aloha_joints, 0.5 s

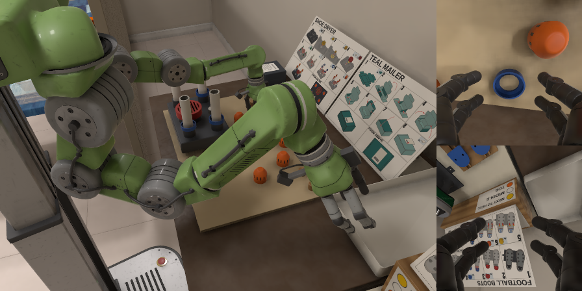R joints 39 -23 86 77 131 133 41, 447 -492 344, 44 -36 -82, 62 78 0, 60, tips 18 -38 147, 18 38 147, -18 38 147, -18 -38 147. L joints -1 43 17 28 31 -100 -62, 685 184 65, 9 -1 -100, 7 100 0, 73, tips 19 45 146, 18 -45 146, -18 -44 146, -18 45 146. Torso joints 704. Base. Camera 64 -731 839, 33 69 -65, 88 -47 -6
[-0.018, 0.744, 0.298, 0.497, 0.546, -1.743, -1.085, 0.58, 0.019, 0.045, 0.146, 0.018, -0.045, 0.146, -0.018, -0.044, 0.146, -0.018, 0.045, 0.146, 0.678, -0.400, 1.499, 1.343, 2.285, 2.321, 0.710, 0.48, 0.018, -0.038, 0.147, 0.018, 0.038, 0.147, -0.018, 0.038, 0.147, -0.018, -0.038, 0.147, 0.704, 0.000, 0.000, 0.000]

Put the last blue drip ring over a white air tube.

[-0.019, 0.831, 0.150, 0.434, 0.473, -1.582, -1.152, 0.43, 0.019, 0.033, 0.146, 0.018, -0.032, 0.146, -0.018, -0.032, 0.146, -0.018, 0.032, 0.146, 0.678, -0.400, 1.499, 1.342, 2.285, 2.321, 0.711, 0.48, 0.018, -0.038, 0.147, 0.018, 0.038, 0.147, -0.018, 0.038, 0.147, -0.018, -0.038, 0.147, 0.704, 0.000, 0.000, 0.000]
